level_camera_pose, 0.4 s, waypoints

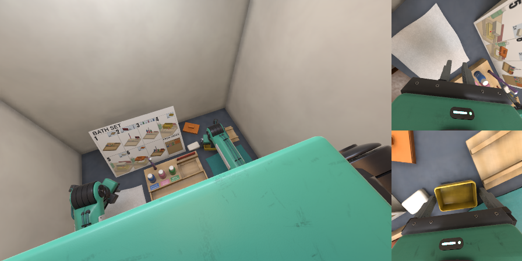R 97 862 456, -1 98 18, 100 0 4, 110. L -355 731 140, -7 98 19, 39 -15 91, 26. Base. Head -21 57. Camera 888, 0 84 54, 100 0 0
R524716364499598518600500504110 L411683285493598519539485591026 B500500500 E500500

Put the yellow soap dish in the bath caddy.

R524716364498599517600501505051
